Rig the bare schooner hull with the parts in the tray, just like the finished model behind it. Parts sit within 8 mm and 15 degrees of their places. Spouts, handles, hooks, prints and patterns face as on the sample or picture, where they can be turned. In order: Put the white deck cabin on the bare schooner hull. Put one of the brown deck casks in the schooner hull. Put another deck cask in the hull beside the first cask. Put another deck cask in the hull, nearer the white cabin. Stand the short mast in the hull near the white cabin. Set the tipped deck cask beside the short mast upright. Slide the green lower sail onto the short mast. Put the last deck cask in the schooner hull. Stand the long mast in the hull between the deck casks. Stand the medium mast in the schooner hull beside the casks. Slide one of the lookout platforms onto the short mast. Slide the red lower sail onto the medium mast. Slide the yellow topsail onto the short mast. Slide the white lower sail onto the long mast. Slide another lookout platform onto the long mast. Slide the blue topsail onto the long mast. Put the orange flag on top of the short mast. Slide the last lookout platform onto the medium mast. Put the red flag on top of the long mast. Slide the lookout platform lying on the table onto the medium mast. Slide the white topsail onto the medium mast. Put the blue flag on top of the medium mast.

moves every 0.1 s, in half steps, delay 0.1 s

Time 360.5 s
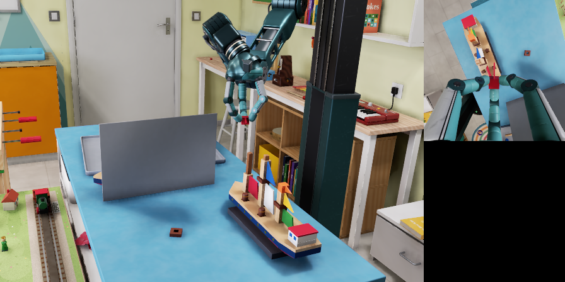C520 R525582529507596473411518542017t500482651i515509652m488507651e532567601

R558522459498460500500t501511495i489487492m500497499
R549526465498466500500t501511495i489487492m500497500
R534532476500476500500t501511495i489487492m500497500
R518530487500486500500t501511495i489487492m500497500
R505518495t501511495i489487492m501497499
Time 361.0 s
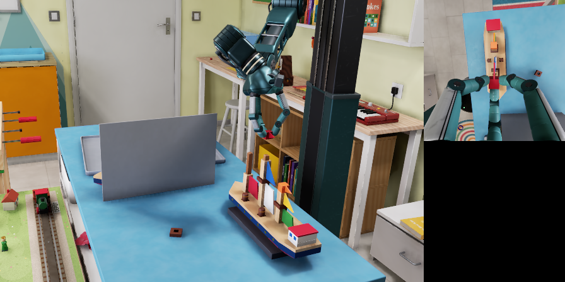C520 R538588521514596476403518515017t500482651i515509652m488507651e537560593

R500504500t501511495i489487492m500497499
Rt501511495i489487492m500497499
Rt501511495i489487492m500497499
Rt501511495i489487492m500497499
R500502500t501511495i489487492m500497500
